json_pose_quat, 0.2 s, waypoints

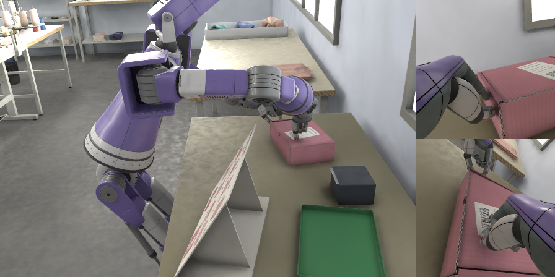R 530 59 883, 1 3 -100, 17 99 3, 0, tips 19 58 115, 21 43 64, 6 40 64, -10 38 59. L 483 271 867, 46 -44 -77, -89 -14 -44, 5, tips 15 -33 124, 15 -61 125, 6 -44 74, -10 -40 66. Base. Camera 246 -1370 1579, -3 90 -43, 100 1 -5
{"right": {"position": [0.530, 0.059, 0.883], "rotation": [0.006, 0.084, 0.996, 0.017], "gripper": 0.000, "thumb": [0.019, 0.058, 0.115], "index": [0.021, 0.043, 0.064], "middle": [0.006, 0.040, 0.064], "ring": [-0.010, 0.038, 0.059]}, "left": {"position": [0.483, 0.271, 0.867], "rotation": [0.001, -0.675, 0.656, -0.338], "gripper": 0.005, "thumb": [0.015, -0.033, 0.124], "index": [0.015, -0.061, 0.125], "middle": [0.006, -0.044, 0.074], "ring": [-0.010, -0.040, 0.066]}, "base": [0.000, 0.000, 0.000]}

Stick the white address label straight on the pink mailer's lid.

{"right": {"position": [0.526, 0.062, 0.875], "rotation": [0.003, 0.081, 0.997, 0.016], "thumb": [0.022, 0.071, 0.108], "index": [0.021, 0.042, 0.064], "middle": [0.006, 0.039, 0.065]}, "left": {"position": [0.483, 0.263, 0.867], "rotation": [-0.007, -0.667, 0.662, -0.341], "gripper": 0.004, "index": [0.016, -0.059, 0.125]}}
